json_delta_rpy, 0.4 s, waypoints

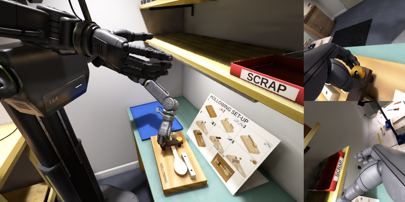R 516 -80 645, 74 65 -16, 59 -75 -30, 81, tips 13 -10 103, 18 89 104, 3 90 105, -11 90 102, -24 88 86. L 415 207 102, 1 0 -100, 12 99 0, 27, tips 14 -19 105, 20 -57 105, 6 -60 105, -8 -36 47, -18 -35 43. Base. Camera 619 -371 703, -34 80 -49, 93 35 -8

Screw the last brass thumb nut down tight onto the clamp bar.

{"right": {"position": {"x": -1.0, "y": 0.8, "z": 0.5}, "rotation": {"roll": 0.0, "pitch": -0.1, "yaw": 0.0}}, "left": {"position": {"x": -1.1, "y": -1.0, "z": 0.7}, "rotation": {"roll": -0.7, "pitch": 0.4, "yaw": 60.6}, "grip": 0.38, "thumb": {"thumb_x": -0.3, "thumb_y": 2.1, "thumb_z": 0.0}, "index": {"index_x": -1.1, "index_y": -1.2, "index_z": 0.0}, "middle": {"middle_x": 0.0, "middle_y": -2.0, "middle_z": 0.0}, "ring": {"ring_x": -0.1, "ring_y": 0.8, "ring_z": 0.6}, "little": {"little_x": 0.2, "little_y": -0.1, "little_z": 0.1}}, "base": {"forward": -0.1, "left": -0.1, "turn_left": 0.0}}
